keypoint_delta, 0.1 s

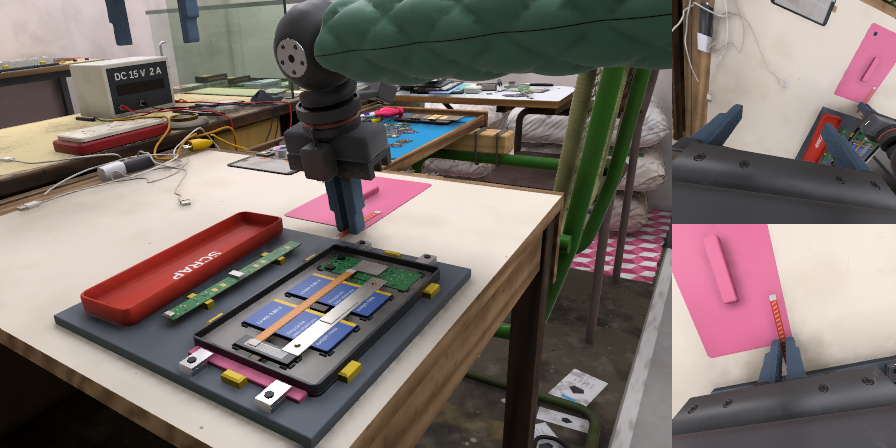R 2 240 606, 11 98 15, 82 0 -57, 8. L -235 18 741, 0 100 0, 88 0 -48, 110. Camera 253, -2 37 93, 100 6 0

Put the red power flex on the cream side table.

R500501500492499506508499495 L500500500
